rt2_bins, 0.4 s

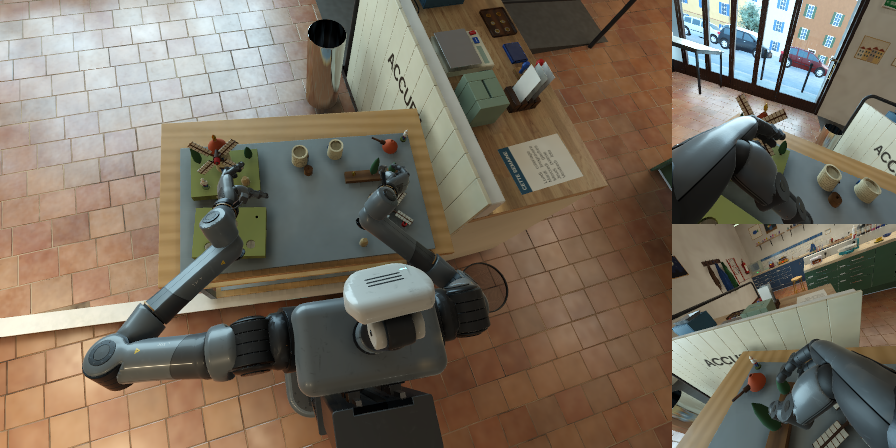R 568 -224 152, 80 12 -59, 2 -98 -17, 15, tips 17 25 124, 25 68 125, 6 43 75, -13 40 67. L 532 216 226, 42 -66 -63, -84 -55 1, 96, tips 17 13 122, 29 -106 123, 6 -107 125, -18 -107 121. Base. Camera 32 136 1184, 33 -14 -93, -15 -98 10

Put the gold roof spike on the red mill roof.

0 128 174 86 138 126 120 215 128 128 128 128 128 128 128 128 128 128 128 128 144 55 91 127 127 81 0 128 128 128 128 128 128 128 128 128 128 128 128 128 128 128
